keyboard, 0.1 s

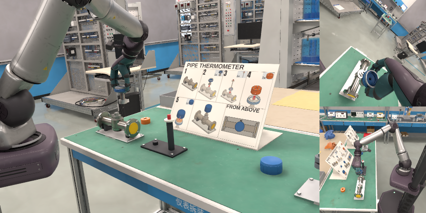R -165 208 1117, 0 100 0, -68 0 74, 52, tips 15 14 124, 24 81 125, 6 80 125, -10 43 56, -22 42 51. Base. Camera 1214, -2 26 97, 100 8 0

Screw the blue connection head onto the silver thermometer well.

> a8 w8 e2 x15
